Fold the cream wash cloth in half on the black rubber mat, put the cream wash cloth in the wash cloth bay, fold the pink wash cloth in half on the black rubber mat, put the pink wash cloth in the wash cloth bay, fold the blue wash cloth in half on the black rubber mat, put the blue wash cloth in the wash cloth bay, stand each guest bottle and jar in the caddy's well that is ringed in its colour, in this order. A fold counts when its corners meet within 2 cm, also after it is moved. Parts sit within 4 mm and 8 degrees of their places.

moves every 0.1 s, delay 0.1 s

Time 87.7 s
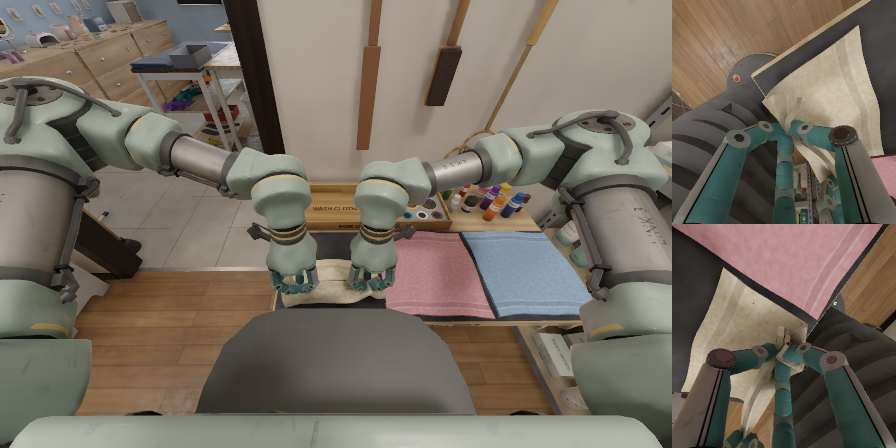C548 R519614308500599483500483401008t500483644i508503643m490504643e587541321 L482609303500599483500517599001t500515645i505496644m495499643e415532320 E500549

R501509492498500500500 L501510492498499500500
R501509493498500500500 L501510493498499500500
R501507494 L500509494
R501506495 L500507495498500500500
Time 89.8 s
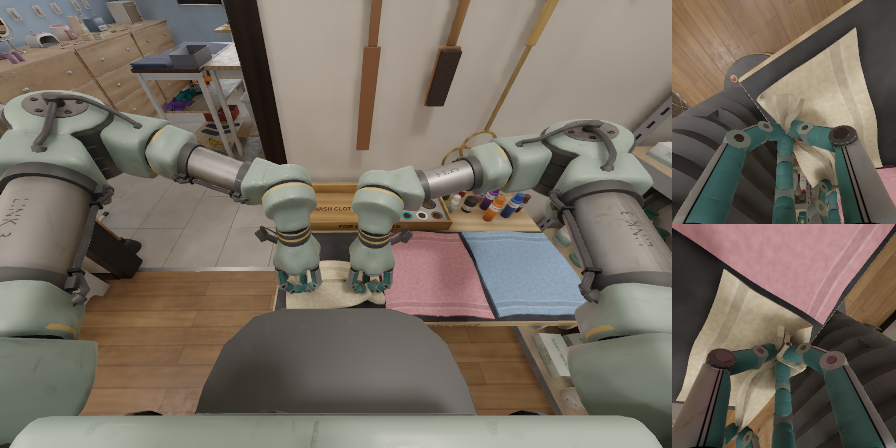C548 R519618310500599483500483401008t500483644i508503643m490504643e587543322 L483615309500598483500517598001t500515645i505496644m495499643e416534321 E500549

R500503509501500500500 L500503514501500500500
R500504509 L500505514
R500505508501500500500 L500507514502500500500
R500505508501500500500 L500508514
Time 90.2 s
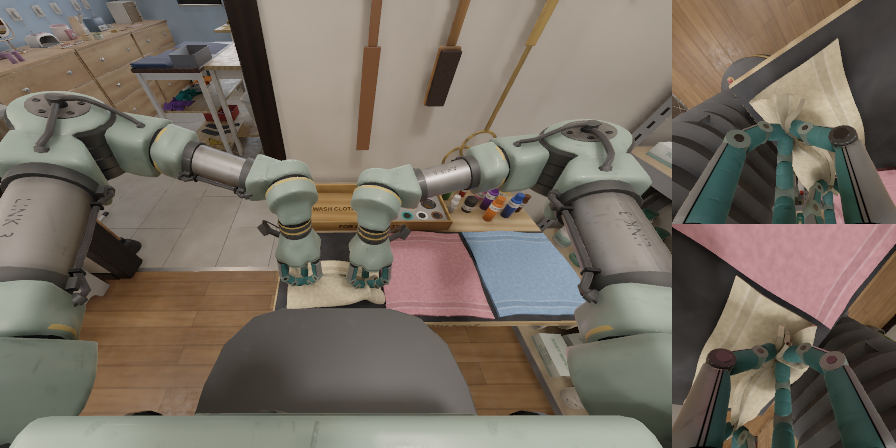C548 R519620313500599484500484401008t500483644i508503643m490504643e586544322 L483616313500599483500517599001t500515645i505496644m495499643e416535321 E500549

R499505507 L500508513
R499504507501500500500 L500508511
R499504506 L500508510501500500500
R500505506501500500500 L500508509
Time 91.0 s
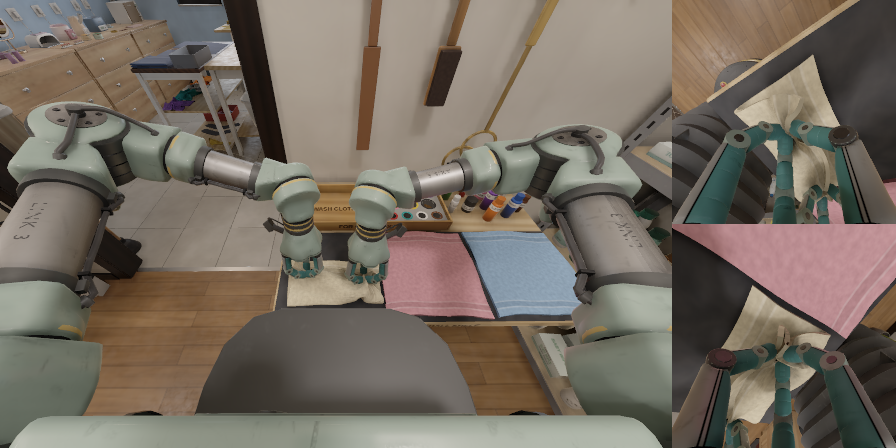C548 R519623318500599485500485401008t500483644i508503643m490504643e586546322 L483622320500599485500515599001t500515645i505496644m495499643e417539322 E500549

R500504502 L500506504
R499503501501500500500 L500505503501500500500
R499502501 L500503502501500500500
hold
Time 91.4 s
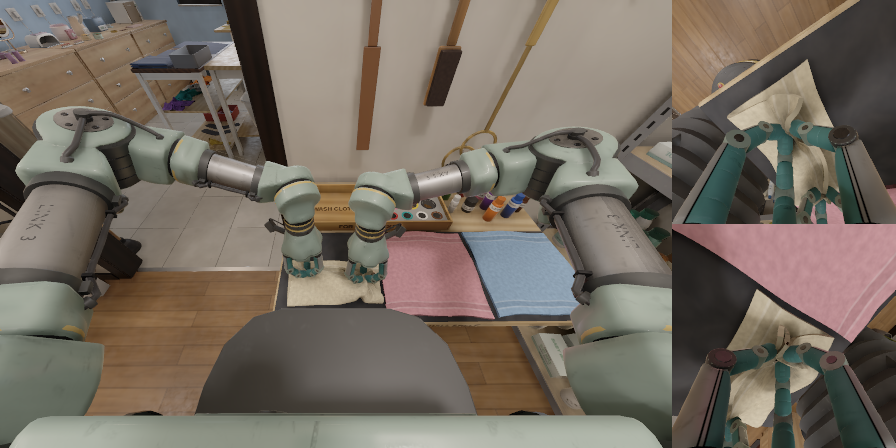C548 R518625318500599486500486401008t500483644i508503643m490504643e585547322 L483624322500599486500514599001t500515645i505496644m495499643e418540322 E500549

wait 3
R501499498
R501499496 L499499499
R501500495 L499500499
R501501494
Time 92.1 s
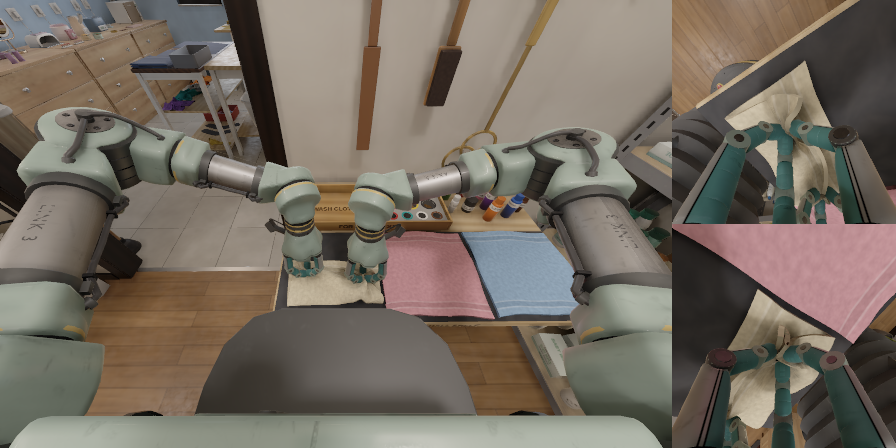C548 R519625318500599486500486401008t500483644i508503643m490504643e586547322 L483624322500599486500514599001t500515645i505496644m495499643e418540322 E500549

R500501495 L499501498
R500500495t500523487i472486477m529485477 L499500499t500477485i472517474m528514475
R500499497t500513492i483492487m518491487 L499500499t500487491i483511485m516508486
R501499498t500494500i506506500m495505500 L499499500t500507499i508496499m492494499
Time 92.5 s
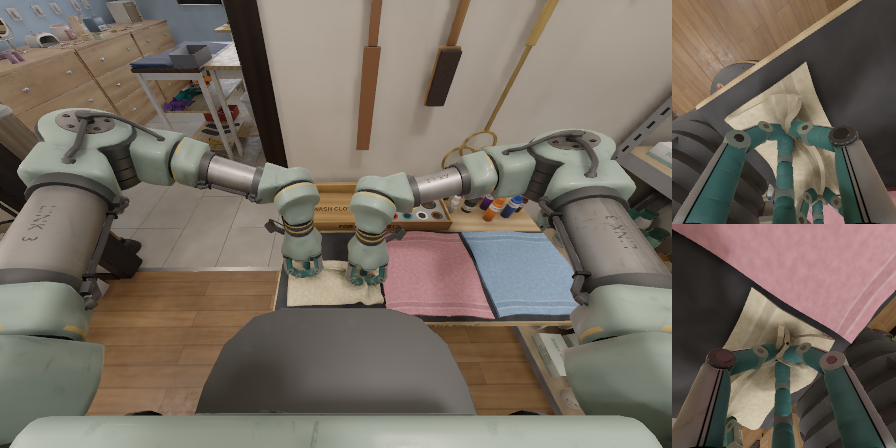C548 R519625317500599486500486401008t500483644i508503643m490504643e586547322 L482625322500599486500514599001t500515645i505496644m495499643e417540322 E500549

R501499500t500480502i524516503m478515503 L499499501t500522502i527485503m473483503
R501499501t500478502i527518503m474517503 Lt500524503i531483504m470480504
Ri525515503m477514503 L499499501t500520502m474484504
R500498501t500494501i511506501m490506501 L500499501t500507501i511494501m489493501
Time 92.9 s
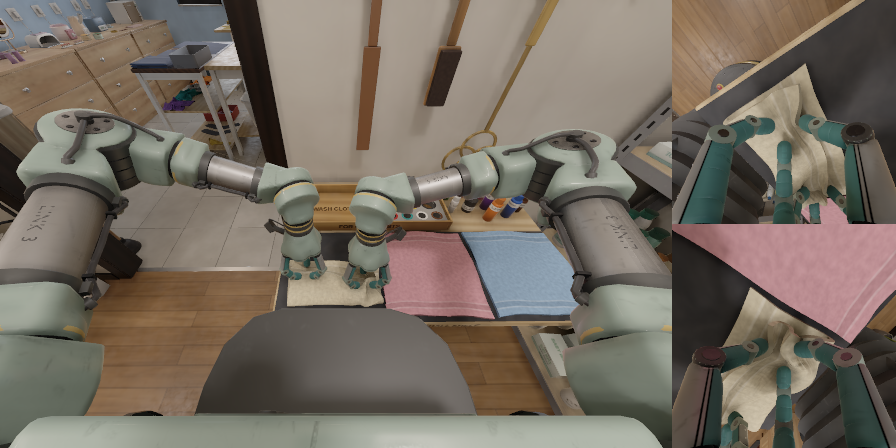C548 R519626317500599486500486401052t500463646i528517646m471516646e586547322 L482625322500599486500514599051t500536646i528484646m472484646e417540322 E500549

R500498501i502501500 L500498501t500501500
R500498501i499499500 L500498501
R501498501m501499500 Lm501501500
R501498501 L500499501
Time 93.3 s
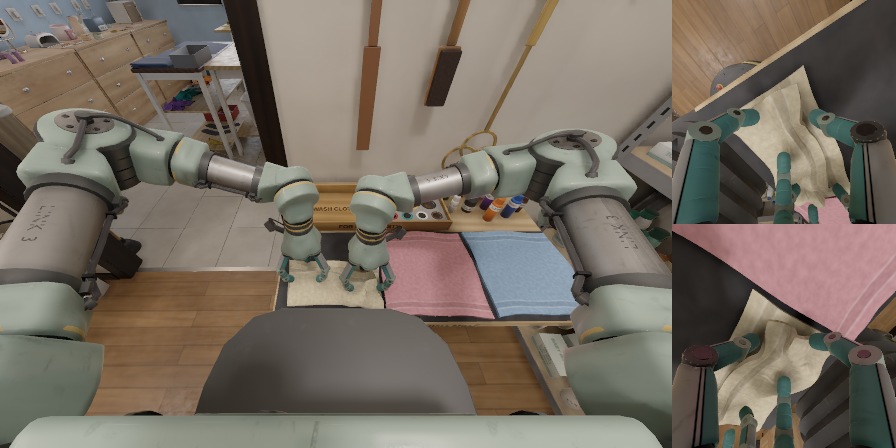C548 R519625318500599486500486401063t500461647i534520646m465520647e586547322 L482625323500599486500514599063t500540647i534480647m466480646e417540322 E500549

R501499501 L499499501
R500499501 L499499501
R500499501 L499499501
R500498501
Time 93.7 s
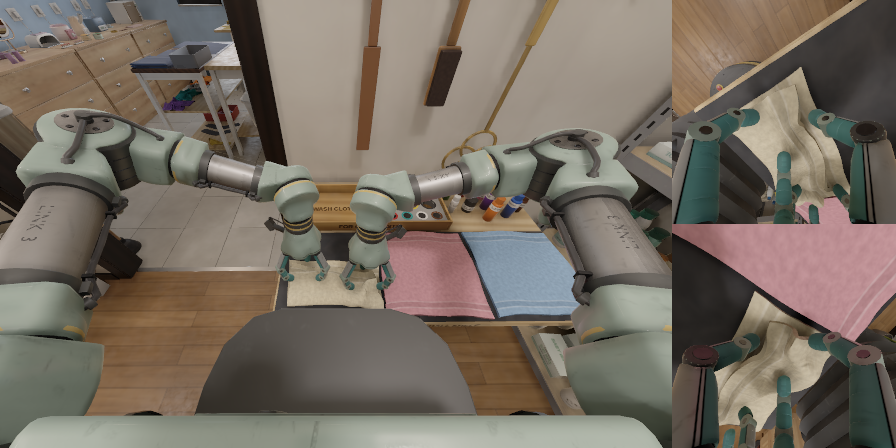C548 R519625318500599486500486401062t500461647i534520646m466519647e586547322 L482625324500599486500514599063t500539647i534480647m466481646e417540322 E500549

R500498501 L500498501
R501498501 L500498501
hold
hold
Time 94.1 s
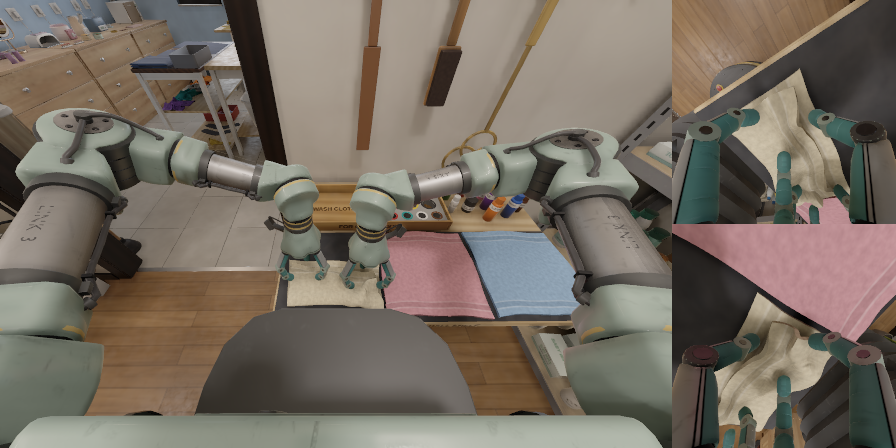C548 R519625319500599486500486401062t500461647i534520646m466519647e586547322 L482625324500599486500514599063t500539647i534480647m466481646e417540322 E500549

hold
hold
R501497499501500500500 L499497499501500500500
R502494500502500500500 L497494500502500500500
R503491500503500500500 L496491500503500500500
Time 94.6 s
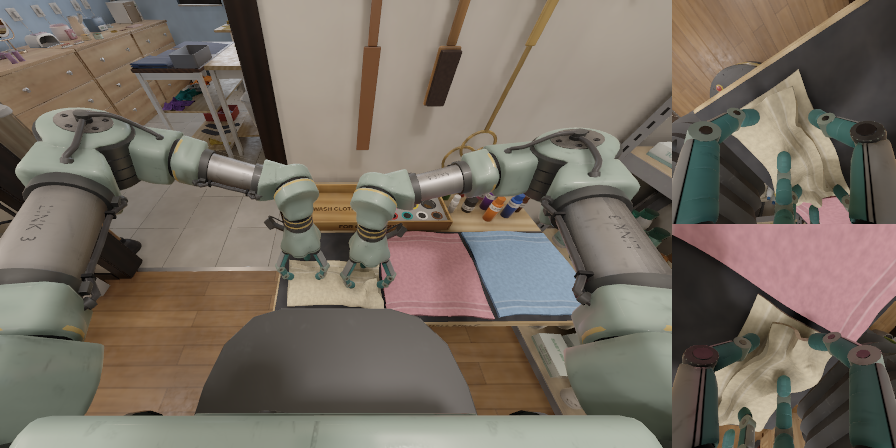C548 R520625319500599487500487401062t500461647i534520646m466519647e586546322 L481624324500599487500513599063t500539647i534480647m466481646e417540322 E500549

R504488500504500500500 L495489500504500500500
R504486501504500500500 L495487500504500500500
R505484502505500500500 L494485500504500500500
R505483502505500500500 L494484500505500500500
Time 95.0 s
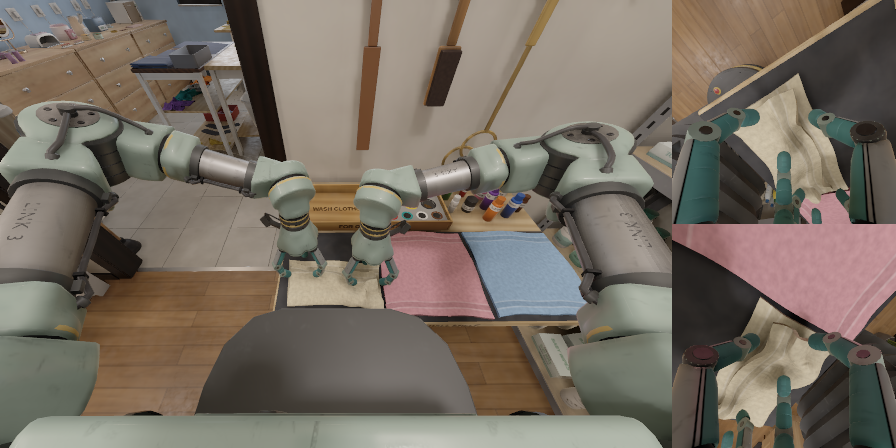C548 R521621320500600491500491400062t500461647i534520646m466519647e588543321 L480621325500600491500509600063t500539647i534480647m466481646e415537321 E500549

R505483502505500500500 L494483500505500500500
R505482503504500500500 L494483499505500500500
R505483503504500500500 L495483499504500500500
R504484504504500500500 L495483498504500500500
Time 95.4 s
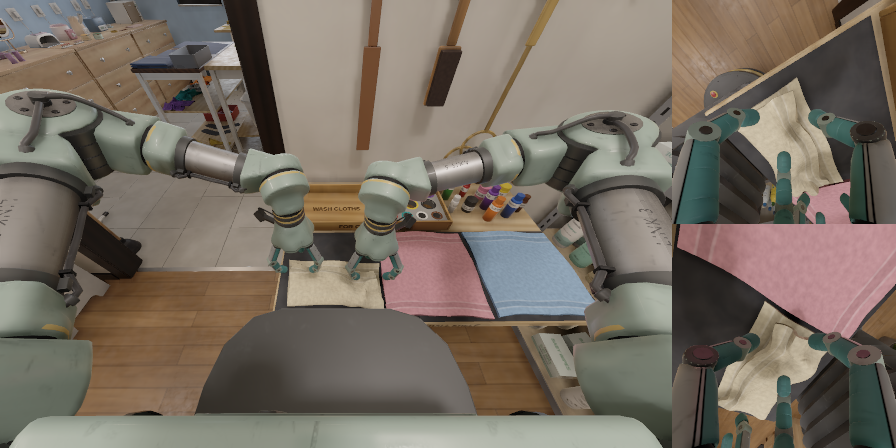C548 R522616321500600496500496400062t500461647i534520646m466519647e590539320 L478616325500600496500504600063t500539647i534480647m466481646e412533319 E500549

R503485503 L496485498503500500500
R502487503503500500500 L497487498503500500500
R502489502e500491498 L498489498
R501493502502500500500e501491498
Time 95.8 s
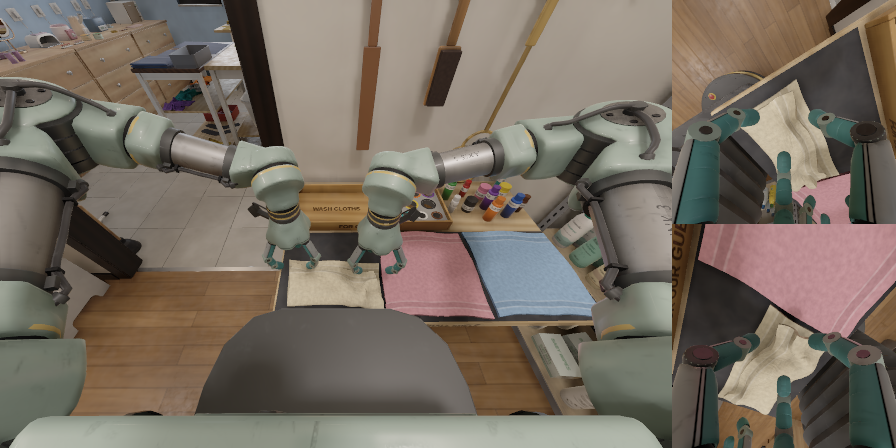C548 R523612323500600499500499400062t500461647i534520646m466519647e591536319 L477612325500600499500501600063t500539647i534480647m466481646e411530318 E500549

Re499495499 L499495499501500501500e501495499
R500498499 Le502497500
hold
L500499499500500500500
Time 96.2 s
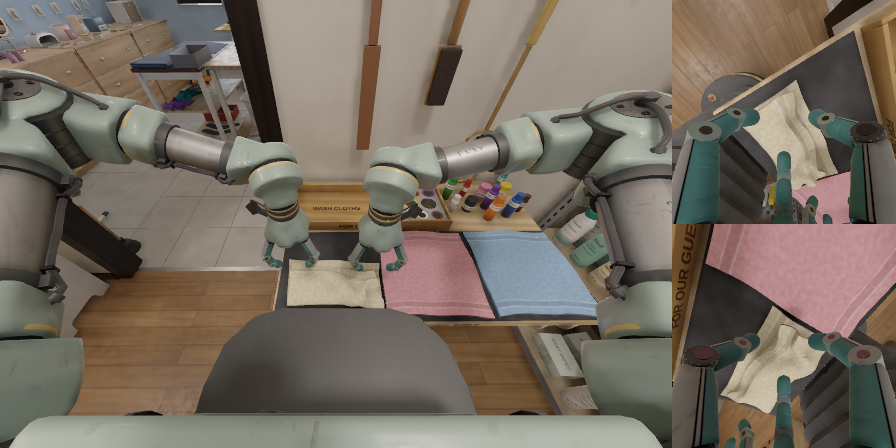C548 R523611323500600500500500400062t500461647i534520646m466519647e591534319 L477610325500600500500500600063t500539647i534480647m466481646e411528317 E500549

hold
R499500497t500503499i498499500m503499499 L501500497t500497499i496502499m503502499
R498501493t500511497i488493497m513493496 L503502495t500489497i486508496m514508496
R497502489t500505500i496498500m504498500 L505504492t500495500i495503500m504502500
R495503485t500503501i497498501m503498501 L507506489t500497501i497501501m502501501
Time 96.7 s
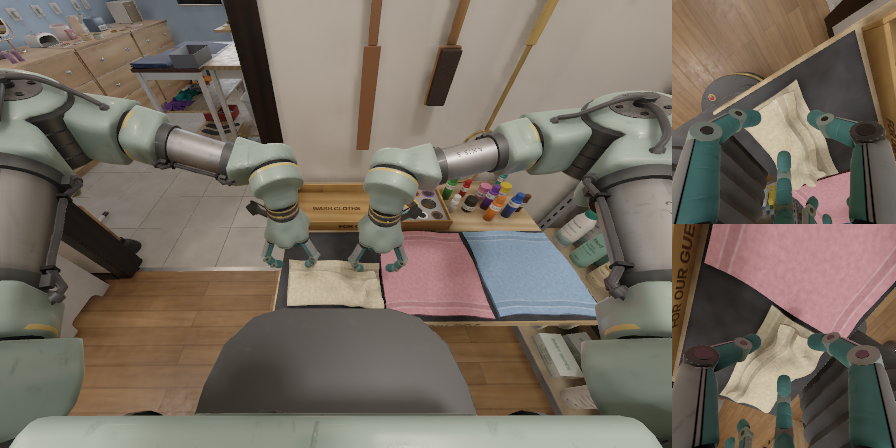C548 R523611322500600500500500400049t500467645i529516645m472516645e591534319 L477611325500600500500500600048t500533645i527484645m473484645e412529318 E500549

R494504481t500502502i499499502m501499502 L509507487t500499502i499501502m500500502
R493506479t500504500i497499501 L510508485t500497501i497502501m502501501
R493507478t500505500i491495500m508495500 L511509485t500490500i496503500m508505500
R493509477t500506500i495498500m504498500 L511510485t500495500i495503500m504502500
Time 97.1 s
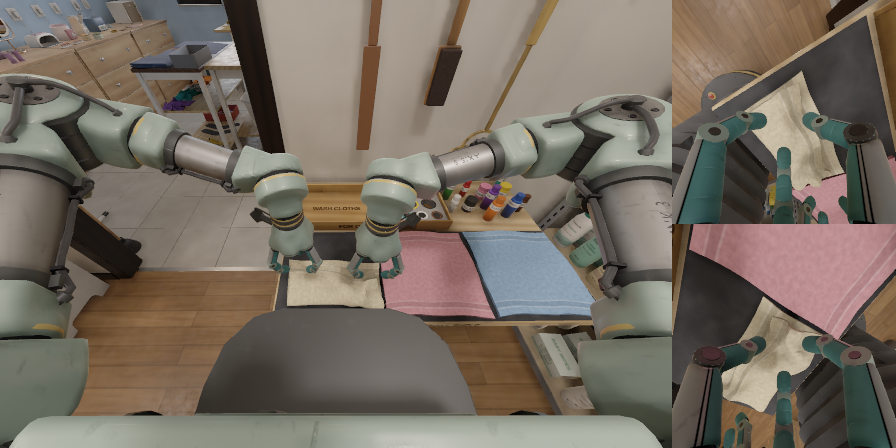C548 R521613317500600500500500400044t500470647i527515647m474515647e588536320 L480613321500600500500500600044t500531647i525486647m474485646e414531319 E500549

R493509478t500511500i490494500m509495500 L510511485t500489500i495503500m509505500
R493510479t500509497i491495496m509495496 L510511486t500495500i495502500m504502500
R493510482t500503500i498498500m502499500 L508512488t500495500i495503500m504502500
R495511485t500504500i496498500m503498500 L507512490t500495500i495503500m504503500
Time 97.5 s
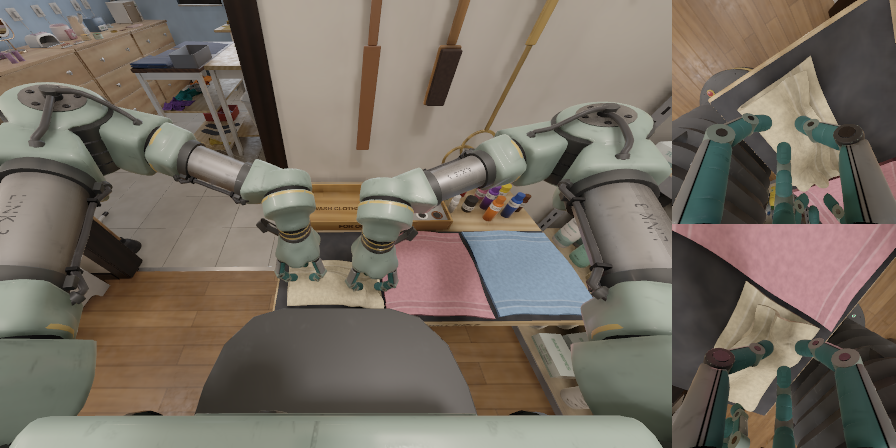C548 R519616310500600500500500400022t500480645i516510645m484509645e585539322 L483617317500600500499500600028t500521647i520488647m481489647e418534321 E500549

R496511489t500502502i499499502 L505512492i495503500m504503500
R498512492t500504501i497498501 L503511495t500496498i495503498m505503498
R499512495t500505498i493496497m507496497 L502511497t500488494i485509492m515508492
R499512497t500515492i482490489m518490490 L501510498t500500501i499500500m501500500
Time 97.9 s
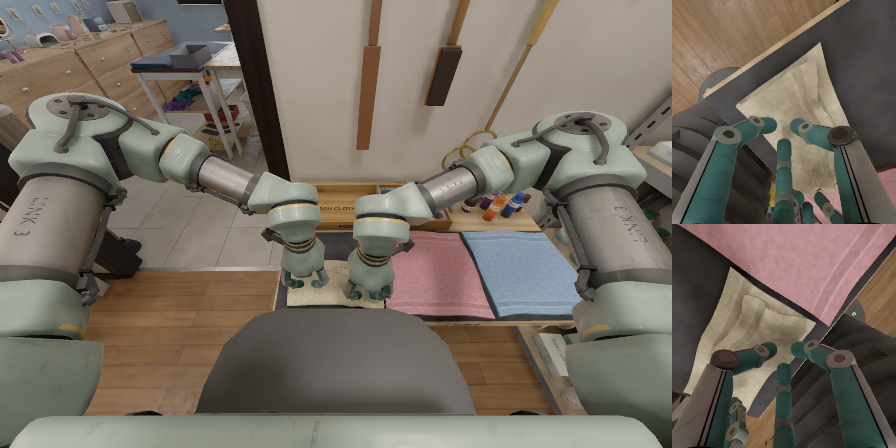C548 R518620307500600500500500400018t500483647i515508647m485509646e583543323 L485621315500600500500500600016t500516646i514492646m486492646e420537322 E500549

R499511499t500499500i500501500m501500501 L500510500t500502502i502499502
R499511500t500496502i505503503 L500509500t500506503
R500511500 L500508500
R500510500m496502502 L500507500
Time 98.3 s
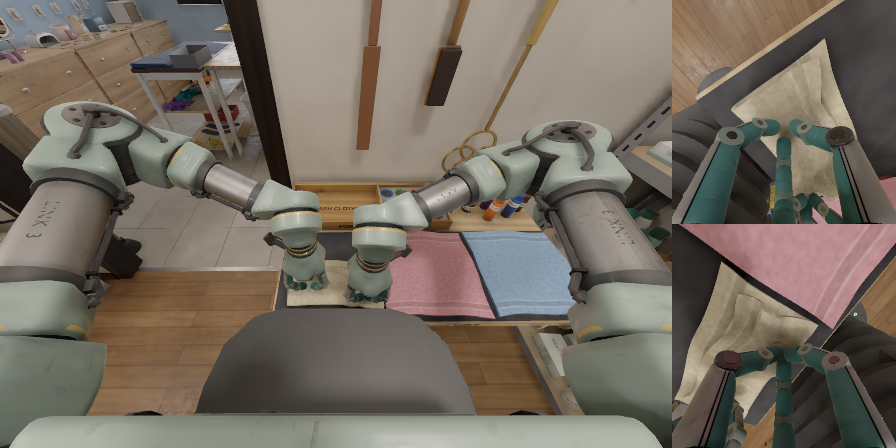C548 R518624307500600500500500400012t500485646i512507645m489507646e582546323 L485625315500600500500500600015t500516647i513492646m487492646e421539323 E500549

R501508500 L500506501
R500507500 L500505502
R500505500
hold
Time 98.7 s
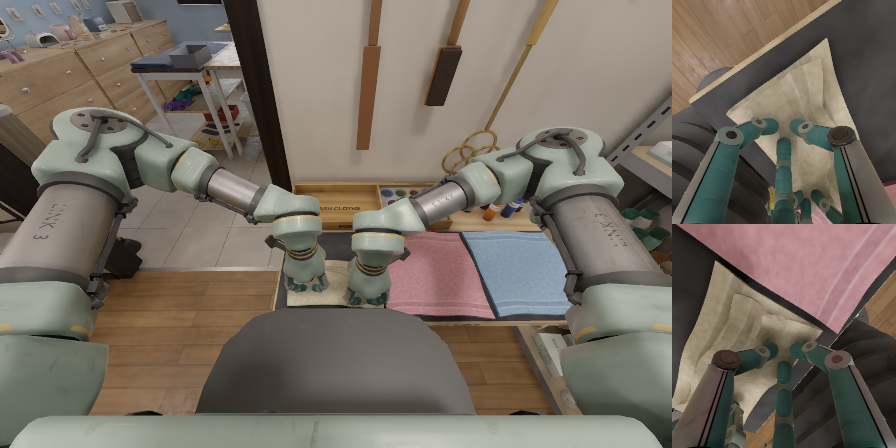C548 R518627307500600500500500400015t500484646i513507646m487508647e582547323 L485627315500600500500500600016t500516646i514492647m486492646e421541323 E500549

hold
Rm499501500
Ri503502501
hold
Rt500499501i504502502
Li501500500
Rm500502501 Lm499501501
Ri504502502 L499500500
hold
Ri505502503 Lt500501501
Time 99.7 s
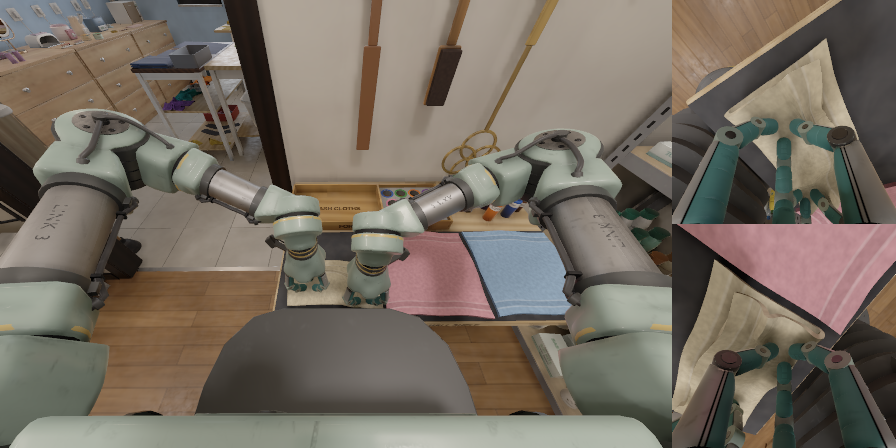C548 R518627307500600500500500400015t500484647i513507646m486509646e582548323 L485627316500600500500500600016t500516646i514492647m486492647e421541323 E500549

Rm499501501
Ri505503503
Rt500498500
R501501499i505503502m498500501 Lt500501500
R501501500m498500502 L500499500m500501499
R502501502 L499499501
R502501504i506504503m498500502 L499500503
R502501505 L498500504
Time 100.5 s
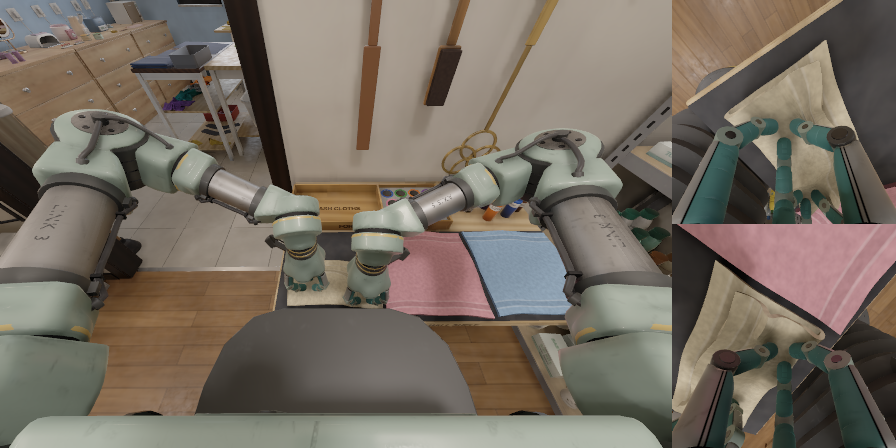C548 R518627308500600500500500400016t500483646i514508647m487508647e583548323 L484627316500600500500500600016t500516647i514492646m486492646e420541323 E500549

R502501506m497501501 L498500505
R502501507i503501501 L497499505i501500500
R503501509t500499501m496502501 L496499506
R503501510t500499501i503499500 L496499507
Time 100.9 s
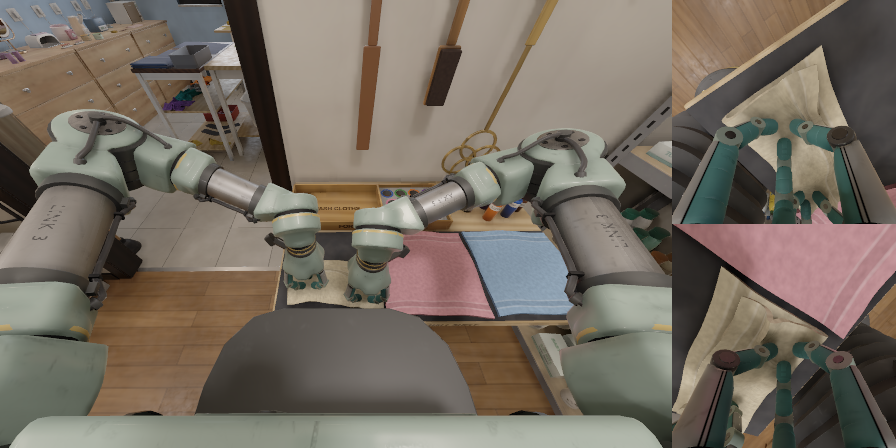C548 R518627310500600500500500400018t500484646i516512648m486508647e584547323 L484627318500600500500500600016t500516646i514492646m486492646e419541323 E500549

R504500511i502497500 L496500507e498497499
R504500511 L496500507
R504500512i502496499 L495500507
R504501512i502496499m498499500 L494500508t500502501m500500501
